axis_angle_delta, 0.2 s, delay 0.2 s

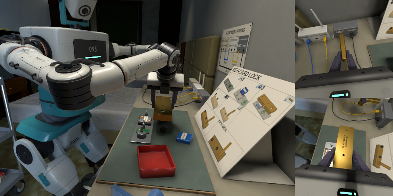R 442 66 99, -15 52 -84, 97 25 -1, 69. L 435 401 104, 55 15 -82, 26 -97 0, 21. Base. Camera 609 -606 344, -32 90 -30, 94 35 4

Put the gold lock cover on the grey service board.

right position: 5.0 6.6 -1.0; rotation: 0.32 -0.83 -0.46 0.7; gripper: 5.9
left position: 0.0 0.0 0.0; rotation: -0.33 -0.88 -0.34 0.1; gripper: 1.2
base: 0.0 0.0 0.0
